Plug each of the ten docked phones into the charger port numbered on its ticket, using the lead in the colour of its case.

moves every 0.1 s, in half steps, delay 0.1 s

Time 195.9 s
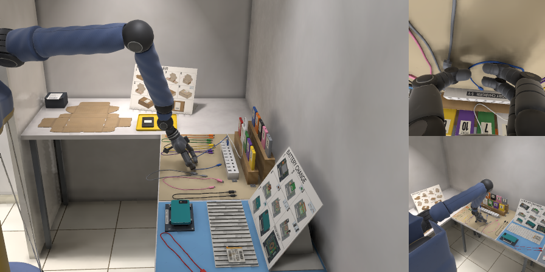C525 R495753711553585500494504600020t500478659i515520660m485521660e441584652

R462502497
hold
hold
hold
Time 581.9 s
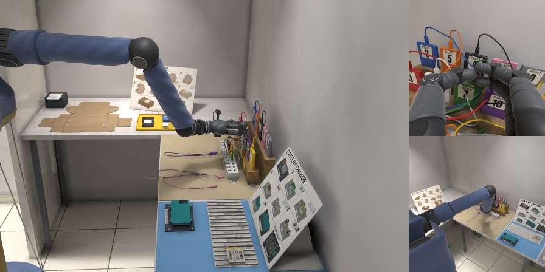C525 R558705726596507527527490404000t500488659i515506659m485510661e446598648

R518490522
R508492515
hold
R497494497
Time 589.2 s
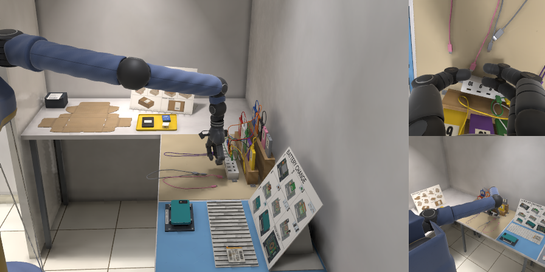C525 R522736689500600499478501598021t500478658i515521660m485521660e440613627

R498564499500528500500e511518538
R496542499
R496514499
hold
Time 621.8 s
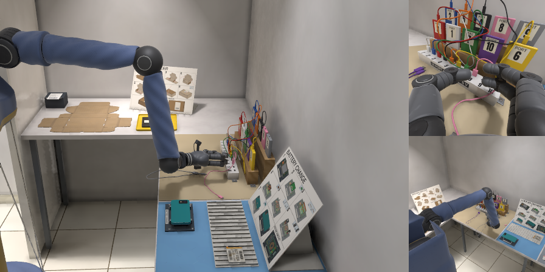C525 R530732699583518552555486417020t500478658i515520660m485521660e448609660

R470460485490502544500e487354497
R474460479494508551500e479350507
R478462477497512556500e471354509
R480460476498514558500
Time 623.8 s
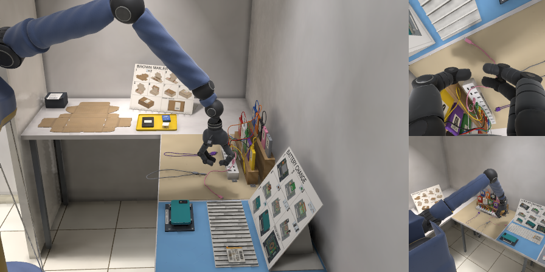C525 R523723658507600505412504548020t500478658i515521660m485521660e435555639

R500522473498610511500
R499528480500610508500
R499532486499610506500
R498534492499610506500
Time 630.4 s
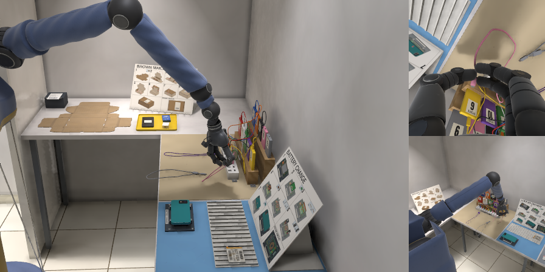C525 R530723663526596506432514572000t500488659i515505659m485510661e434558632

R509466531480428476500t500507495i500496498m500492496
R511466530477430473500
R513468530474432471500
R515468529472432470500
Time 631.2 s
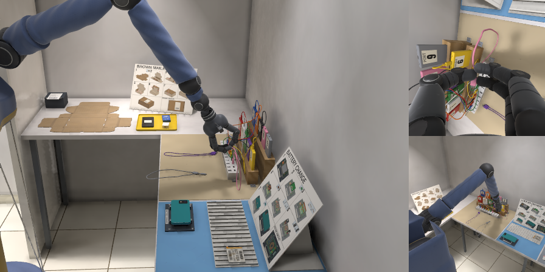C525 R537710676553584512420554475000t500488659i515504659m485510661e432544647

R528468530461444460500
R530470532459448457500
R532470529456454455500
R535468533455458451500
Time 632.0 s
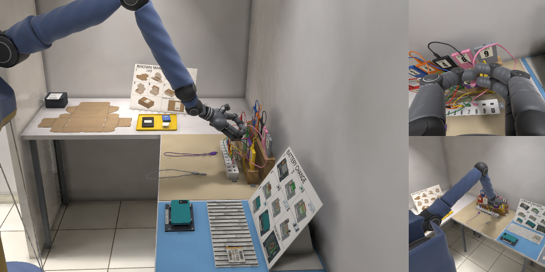C525 R554695692587545520506531405000t500488659i515504659m485510661e437548665

R558464544457486442500t500503498i500501500m500496498
R569476539468492452500
R580490532478496462500
R576500523488498476500
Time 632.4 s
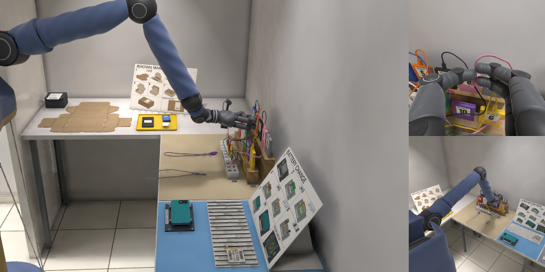C525 R567688702597515522523495403000t500488659i515506659m485510661e443563672

R559506513
R534502504
hold
R498494500
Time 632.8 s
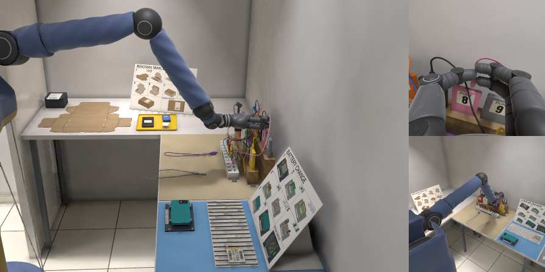C525 R581689706597506522522487403000t500488659i515506659m485510661e446576672

hold
hold
hold
R499498496
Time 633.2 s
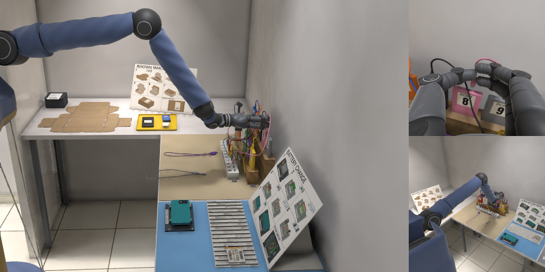C525 R581689706597506522522488403000t500488659i515506659m485510661e446576672

R499498496
hold
hold
R494496510495508497500
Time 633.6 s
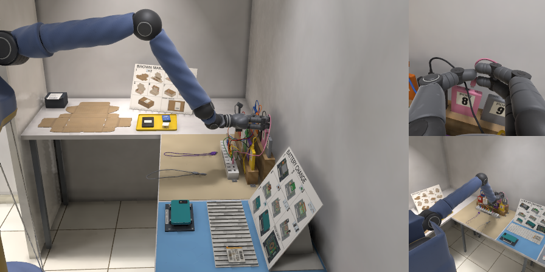C525 R581689706597506522523488403000t500488659i515506659m485510661e446576672

R491498521490514494500
R492498516
R495496505
hold
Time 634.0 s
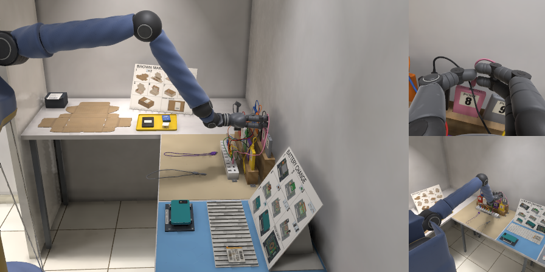C525 R580690709599504516516483403000t500488659i515506659m485510661e446577671

hold
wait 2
R496494499
hold
hold
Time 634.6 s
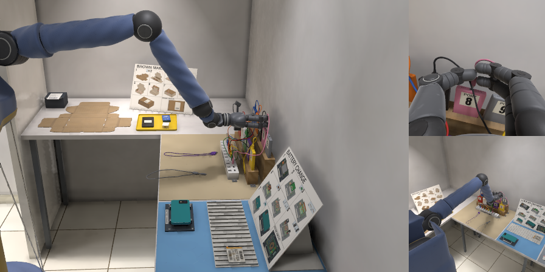C525 R580689709599504516516483403000t500488659i515506659m485510661e446577671

R498494499
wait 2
R497496497500502500500
R495500497
R495502497
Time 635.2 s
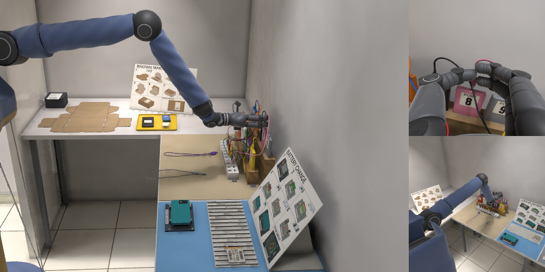C525 R580689709599504515516483403000t500488659i515506659m485510661e446577671

R497504497
R497504497
R498504499
R498504499
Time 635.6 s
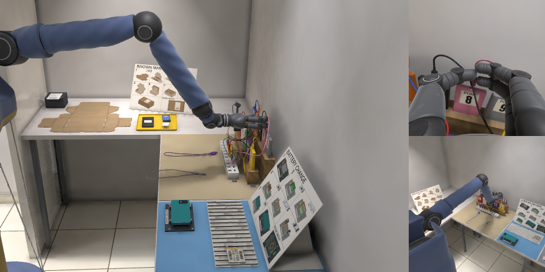C525 R580691709599504515515483403000t500488659i515506659m485510661e447578671

R498504499
R495506497
R495510497500502500500
R495512497
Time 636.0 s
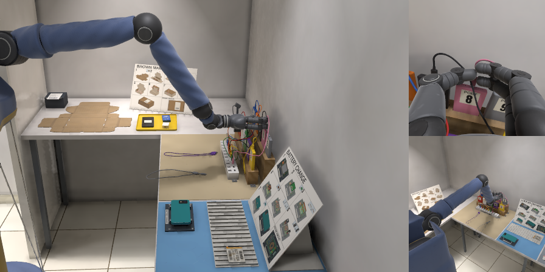C525 R580691709599504515515483403000t500488659i515506659m485510661e447580671

R495516497500500500500
R495516497
R495518497
R498516499
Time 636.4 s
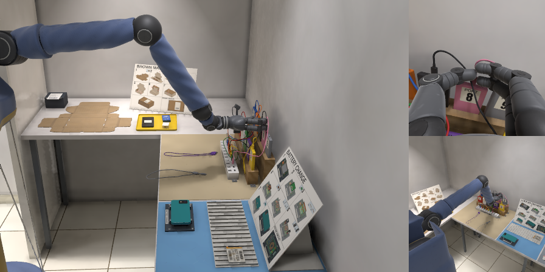C525 R580693709599503514515483403000t500488659i515506659m485510661e447582670

R495520497
R497496497
R497496497t500504498i500498500m500494498
hold
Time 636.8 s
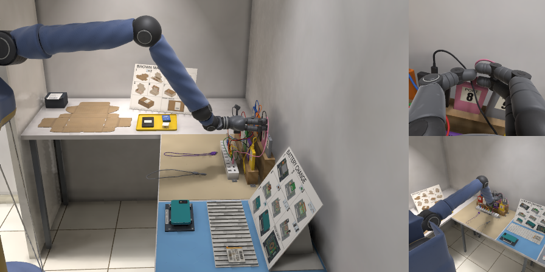C525 R580693709599504514515483403000t500488659i515506659m485510661e447582670

hold
hold
hold
R498494499t500506497i500498499m500494497
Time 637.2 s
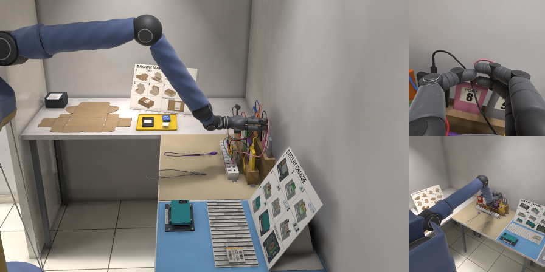C525 R580693709599504514515483403000t500488659i515505659m485510661e447581671

hold
Rt500507496i500497498m500493496
hold
Rt500508495i500497498m500492496
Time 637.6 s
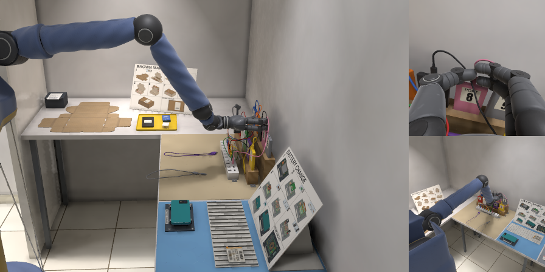C525 R580693709599504514515483403000t500488659i515504659m485510661e447581671

Rt500504496i500501499m500496497
Rt500494499i500512501m500506499
Rt500484500i500521501m500516499
Rt500482502i500521501m500516500
Rm500513500
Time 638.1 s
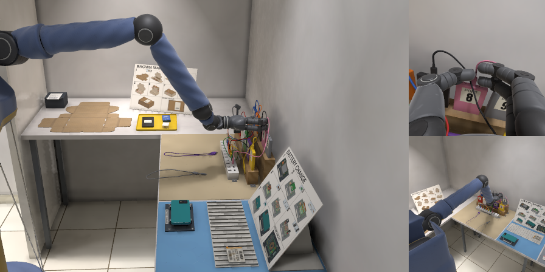C525 R580693709599504514515483403011t500482659i515515660m485515660e447581671

hold
Rt500498500
Rt500500498i500502500
hold
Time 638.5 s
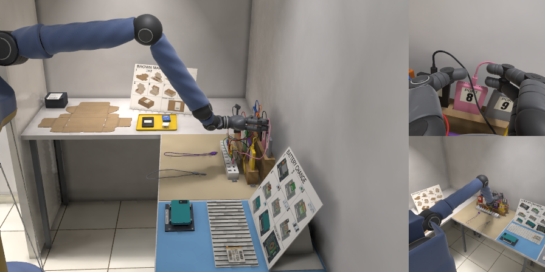C525 R580693709599504514515483403036t500469660i515528660m485528660e447581671

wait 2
Ri500501501
hold
R495496497
R485496496
R470496495
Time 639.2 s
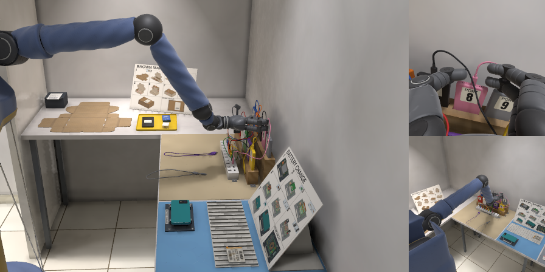C525 R580693709599504514515483403036t500470658i515529660m485528660e447581671

R451496493
R434492491
R424488492501500514500i500499499
R420486493500500535500
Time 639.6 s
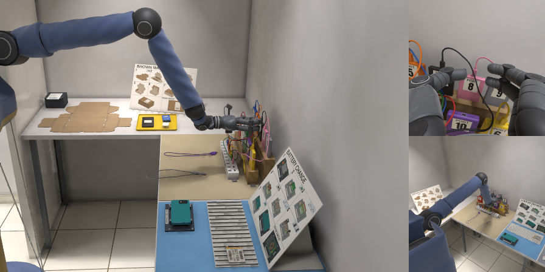C525 R568693707599505514515483403036t500470658i515529661m485528660e446575672

R415482490501500547500
R411486489506504558500
R409492489515508568500
R407500490522516575500
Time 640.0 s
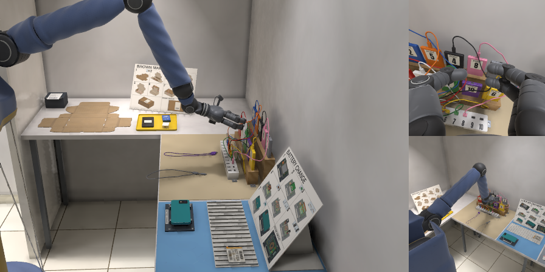C525 R550691706591540514519493402036t500470658i515528660m485528660e438550669

R407518490531532579500
R410532493538546581500
R417538496543562576500
R423538496543578568500
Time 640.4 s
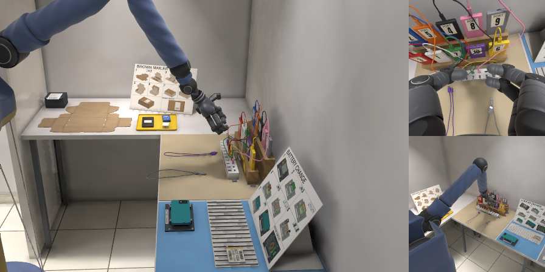C525 R530698703560580510488521403036t500470658i515528660m485528660e430535659

R427538497539590558500
R432534498533596552500
R436532499529598542500
R440530498523600536500
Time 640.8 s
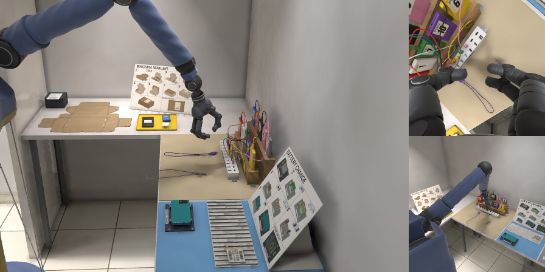C525 R514707702529596506423527442036t500470658i515528660m485528660e431541649

R444528497518602531500e519560469
R446528497514600525500e520564471
R448528498511598522500
R451528500509598518500
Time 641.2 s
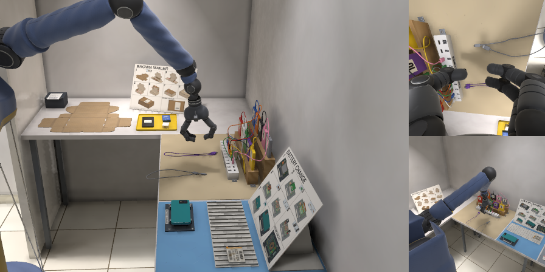C525 R502714702512599504402512515036t500470658i515528660m485528660e433551640

R454528499506596515500
R458534498503596514500
R465540498503596512500
R471546499502596510500
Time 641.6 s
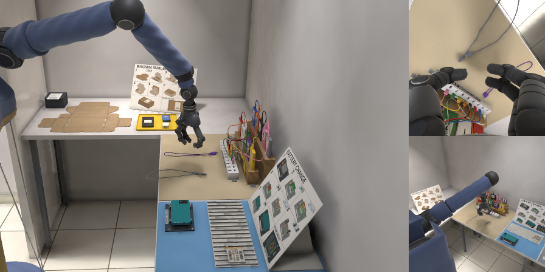C525 R493720701505600503430501572036t500470658i515528660m485528660e435559635

R477552497502596508500
R485560499501598506500
R492566500501598504500
R494570499500572502500
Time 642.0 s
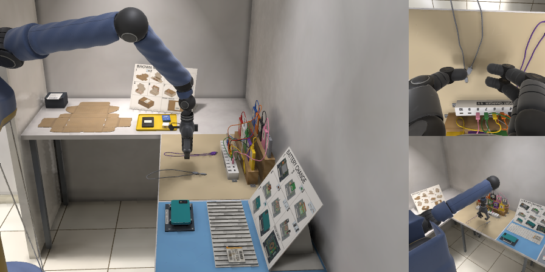C525 R489735701501600502506498600036t500470658i515528660m485528660e438570634

R496570499500530500500
R498550499500506500500
R498520499
hold
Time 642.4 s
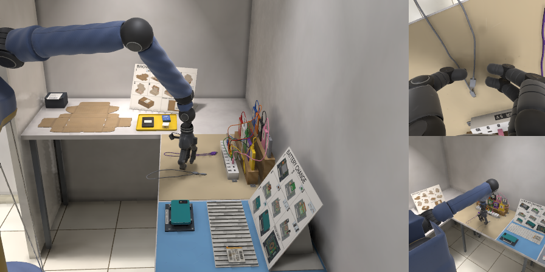C525 R488748701500600502529498596036t500470658i515528660m485528660e442579639

hold
hold
R503506503502498500500
R509522510501496498500
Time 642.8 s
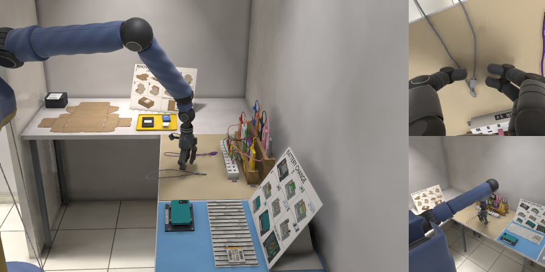C525 R488748701500600502528498596036t500470658i515528660m485528660e442579639

R506528509
R501524504
R498516500
R496512499
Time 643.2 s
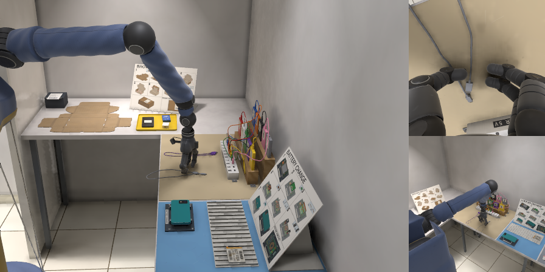C525 R490754703501600503527497596036t500470658i515528660m485528660e443583642

R498506499
R498502499
hold
Rt500500501
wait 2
R504498491
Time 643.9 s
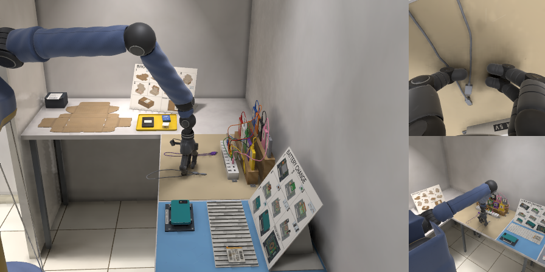C525 R490755703501600503527497596036t500470658i515528660m485528660e444584643

R512500481
R518500473t500499501
R520498472
R519498475t500498502
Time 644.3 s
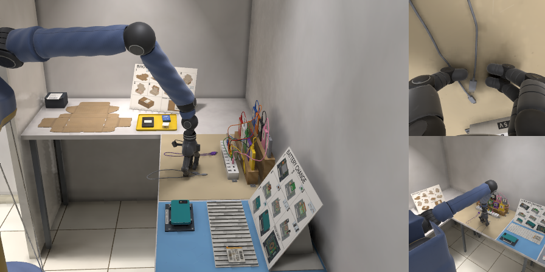C525 R492756700501600502527497596035t500471658i515528660m485528660e444584643

R513498478
R507498486
Rt500497502
R500500508
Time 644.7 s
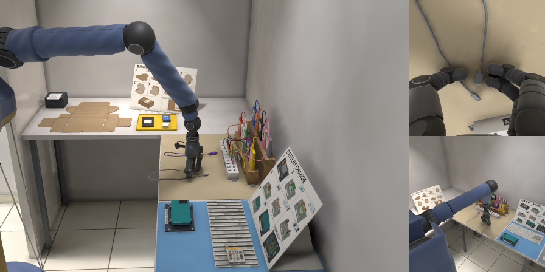C525 R495755696501600502527497596035t500471658i515528660m485528660e444583643

R500500516
R497500515
hold
Rt500500501
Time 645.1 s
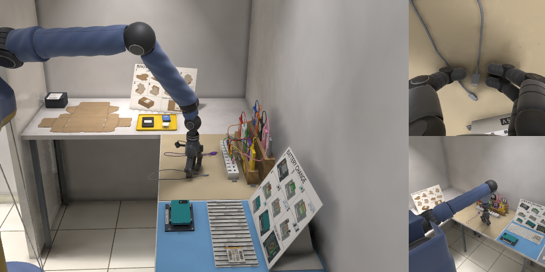C525 R496755697501600502527498596037t500468659i515528660m485528660e444584643

hold
Rt500505500i500496500m500496500
R493498506502508500500t500509500i500493501m500493500
R492496508502516501500t500503499i500499500m500499500
R493498506502512501500t500504498i500498499m500497499
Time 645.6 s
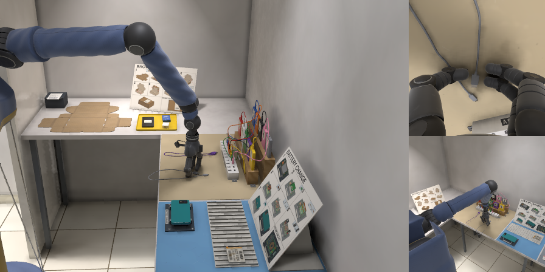C525 R495755698501600502531498595027t500474659i515524660m485524660e444584643

R497498503502504500500t500506497i500495498m500495498
Ri500495498
R498496499i500495499m500495499
Rt500503499i500496499m500496499
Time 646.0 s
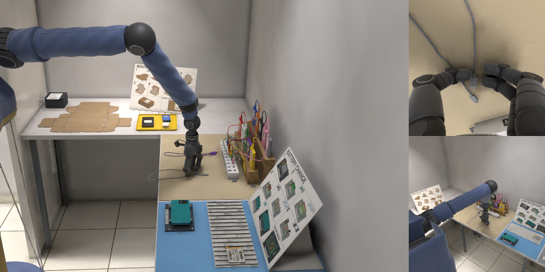C525 R495756699501600503534497594018t500480656i515520658m485520658e444584643

Rt500497503i500502502m500502502
Rt500499502i500500501m500500501
Rt500500503i500500502m500500502
Rt500502500i500499500m500499500
R498498499t500505498i500496499m500496499
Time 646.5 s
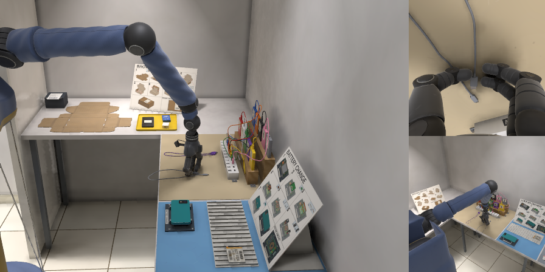C525 R495755699501600503534497594016t500480658i515519660m485519660e444584643

R498496499t500500501i500499500m500499500
Rt500499501i500500501m500500501
hold
hold
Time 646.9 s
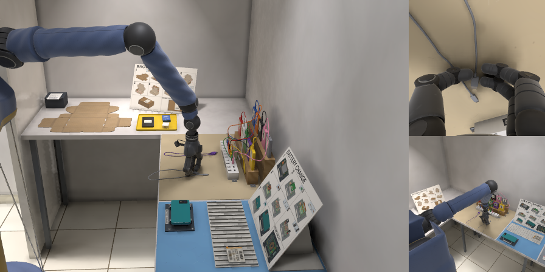C525 R495755699501600503534497594014t500481659i515518660m485517660e444584643

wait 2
R500496498500502500500
R500496498500504500500
R500496498498506499500
R500500498
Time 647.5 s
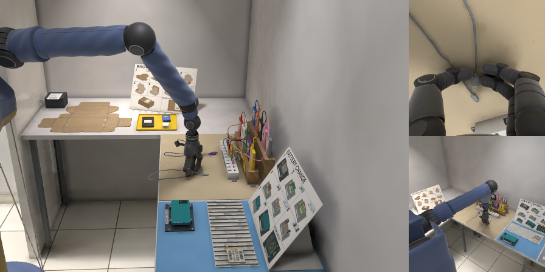C525 R495755699501600503536497593015t500481659i515518660m485517660e444584643

R500504498500500500500
hold
R498502500
Rt500499501m500501500
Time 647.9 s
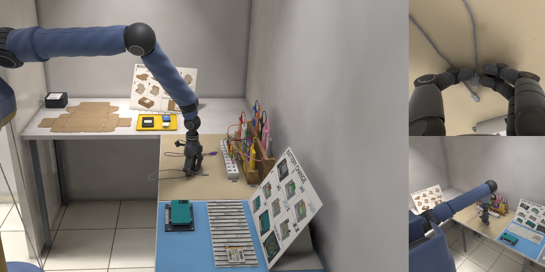C525 R495756698501600502537498593014t500481658i515518660m485517660e444584643

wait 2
Rt500504501i500495500m500495500
R498500499
Rt500504501i500495500m500495500
R498500500t500498500i500495500m500501500
Ri500495500
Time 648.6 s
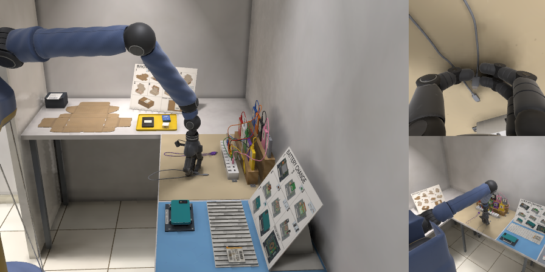C525 R495756698501600502537498593009t500483659i515513660m485516661e444584643

R498500500i500495500
Ri500495500
Ri500495500
Ri500495500
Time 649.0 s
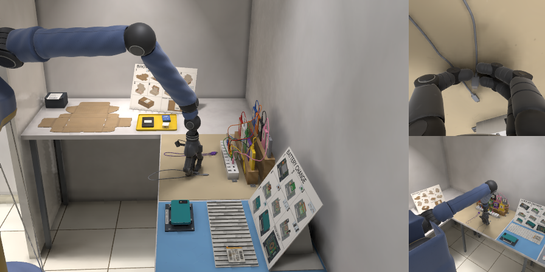C525 R495756699501600502537498593008t500482658i515508660m485516660e444585643

Rt500502500i500500499m500498499
Rt500505499i500499499m500496499
Rt500507498i500498498m500494498
hold
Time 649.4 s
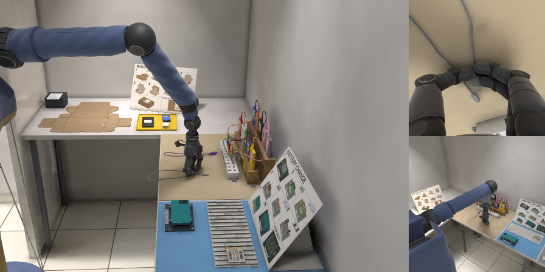C525 R495756698501600502537498593003t500484657i515504659m485515660e444584643

Rt500502500i500499500m500498500
R498498499t500501500
R498500499m500497499
Rt500502500m500497499
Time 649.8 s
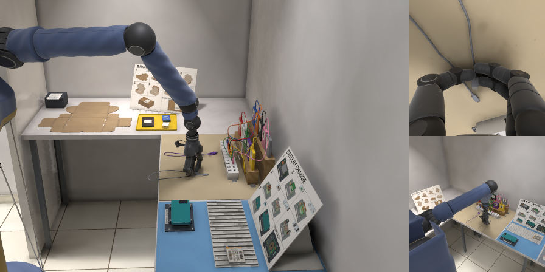C525 R495756698501600502537497593000t500486657i515504659m485514660e444584643

hold
hold
Ri500498500
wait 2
R498488499
R498476499
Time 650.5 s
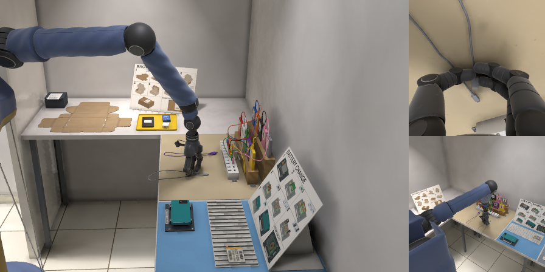C525 R495756698501600502537498593000t500486658i515503660m485514660e444584643

R498464500500498500500m500497499
R496456499500492498500t500503499i500498499m500497499
R495456497501468494500
R498460499500442490500
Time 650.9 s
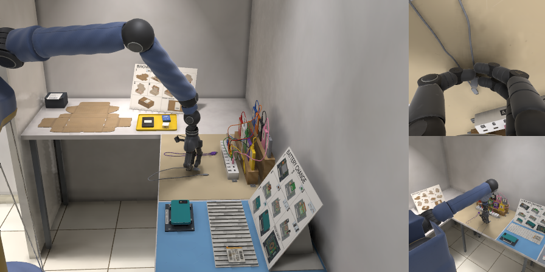C525 R495748698502600502531497595000t500486658i515503660m485513660e443580641

R500468500499432488500i500497499m500496499
R504472499497430488500t500504497i500497498
R504474499497430486500t500505497i500496498m500495498
R506474499494430485500t500506497m500494498e496482501
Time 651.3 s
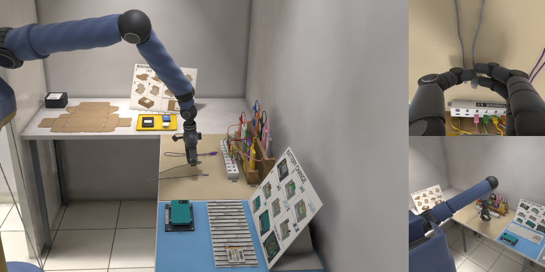C525 R496742699509599504480498598000t500486658i515503660m485513660e440573639

R507476496494432483500t500507496i500495497m500494497
R512478497492432483500i500495497m500493497
R514482497489432482500t500508496
R516484498489434480500
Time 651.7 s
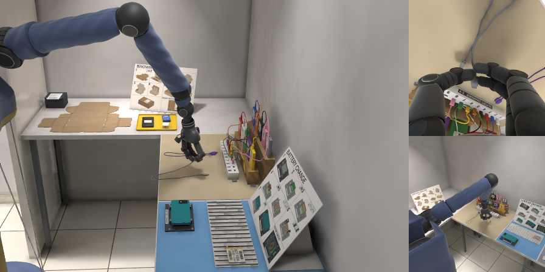C525 R499737698519598506434508575000t500487659i515501659m485512660e439566639

R514486497489434478500
R514488497486434477500m500492496
R516488498484436475500
R518490498482436476500
